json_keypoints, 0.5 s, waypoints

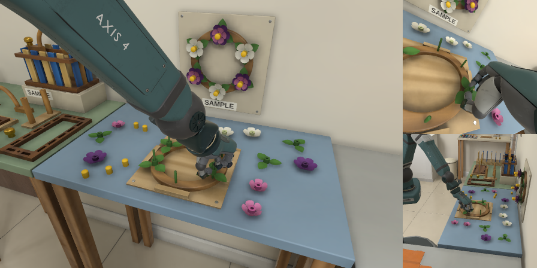R 436 -329 31, 10 8 -99, 59 -80 0, 4, tips 18 34 105, 18 60 108, 7 44 67. Base. Camera -1 -280 407, 85 -4 -52, -4 -100 2
{"arm": {"points": [423.9, -338.6, 150.5, 429.4, -319.8, 31.5, 443.4, -338.7, 31.5], "thumb": [17.7, 33.5, 105.5], "index": [18.1, 59.9, 107.7], "middle": [6.6, 44.2, 66.9]}, "base": [0.0, 0.0, 0.000]}

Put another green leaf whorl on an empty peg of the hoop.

{"arm": {"points": [414.8, -341.5, 135.2, 431.8, -319.1, 18.0, 442.4, -337.4, 18.0], "thumb": [17.6, 33.8, 104.7], "index": [18.3, 58.2, 106.3], "middle": [6.6, 43.8, 67.0]}, "base": [-0.1, 0.0, 0.000]}
